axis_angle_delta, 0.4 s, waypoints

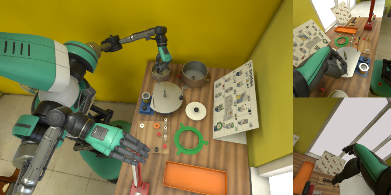R 452 -219 571, 49 -9 -87, 85 -15 50, 96, tips 15 -12 123, 21 106 124, 4 106 125, -13 107 122, -28 104 102. L 424 342 243, -29 -31 -90, -73 68 0, 8, tips 15 -31 124, 15 -63 125, 7 -45 63, -10 -42 56, -22 -42 51. Base. Camera 574 -343 1129, -18 47 -86, 97 22 -8

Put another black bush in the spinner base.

right position: 0.0 0.0 0.0
left position: 0.1 0.0 -1.0; gripper: 0.0; thumb: 0.2 -1.6 -0.5; index: 0.2 1.5 -0.5; middle: 0.0 0.0 0.1; ring: 0.0 0.1 0.1; little: 0.1 0.0 0.0
base: 0.0 0.0 0.0
